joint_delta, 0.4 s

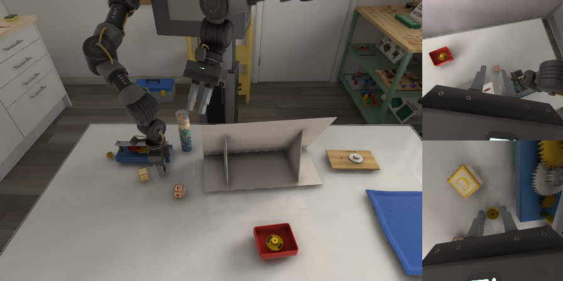R joints 68 1 -112 62 -61 -10 47, 506 -55 15, 0 0 -100, -96 -28 0, 35. L joints 104 25 -106 125 -70 -31 -8, 541 124 344, 56 -16 -81, -28 -96 0, 29. Torso joints 826. Base. Camera 1126 356 758, -72 -24 -65, -27 96 -5

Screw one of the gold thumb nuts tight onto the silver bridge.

R500499500499500500499487 B500500500
